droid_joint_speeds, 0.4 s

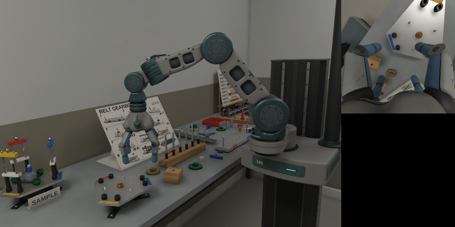R joints -9 66 30 87 -1 62 32, 460 -341 147, 1 0 -100, 2 -100 0, 118, tips 0 -68 158, 69 0 158, 0 69 158, -70 0 158. Torso joints 588. Base. Camera 1060 354 492, -73 -65 -22, -66 75 -4

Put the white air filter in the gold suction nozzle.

[0.00, 0.48, -0.42, 0.50, 0.00, -0.08, -0.49, 0.47, 0.000, 0.036, 0.000, -0.036, 0.000, 0.000, 0.000, -0.032, 0.000, 0.033, 0.000, 0.000, 0.000, 0.000, 0.000, 0.000]
